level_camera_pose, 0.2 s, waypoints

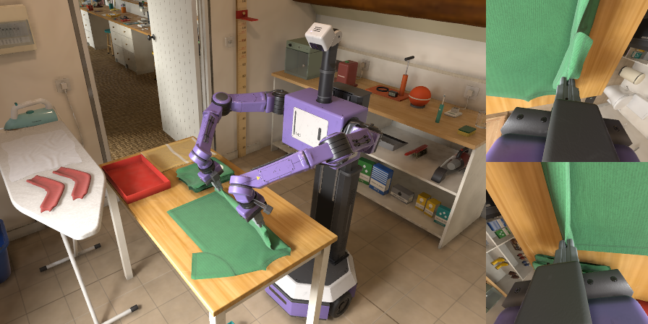R -107 919 1354, 31 92 23, -74 39 -55, 3. L 60 864 1047, 32 92 24, 73 -39 56, 4. Base. Camera 1763, 0 50 86, 100 0 0
R473730589531592523426539445003 L515716512532592524573461556004 B500500500

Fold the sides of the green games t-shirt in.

R472731588539588529430548448000 L511721509538588529570452553000
